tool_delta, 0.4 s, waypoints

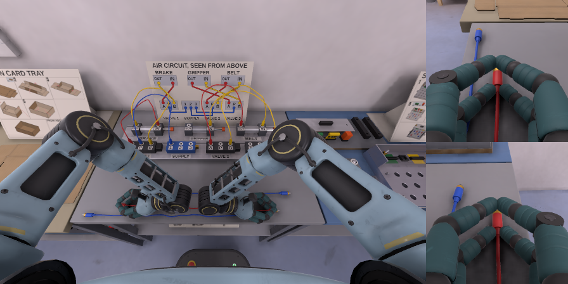R 195 598 163, 94 34 -2, -2 0 -100, 0, tips 19 -6 131, 19 7 131, -19 10 131, -19 -9 131. L -309 598 179, -94 34 3, 3 0 100, 0, tips 19 5 131, 19 -7 131, -19 -9 132, -19 10 132. Base. Head 0 53. Camera 625, 0 80 60, 100 0 0

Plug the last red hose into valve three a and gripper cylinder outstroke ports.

R533500486501493503500t500503499i500496498m500493497r500505498 L532501486499492497500t500497499i500505498m500508497r500493497 B500500500 E501500
